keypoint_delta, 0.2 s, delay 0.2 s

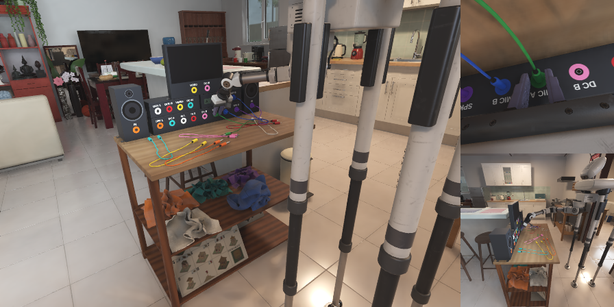R -89 354 1432, -32 83 46, -82 0 -57, 26. Base. Camera 1209, -2 39 92, 100 5 0

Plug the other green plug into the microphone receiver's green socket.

R523477483484501495491501487
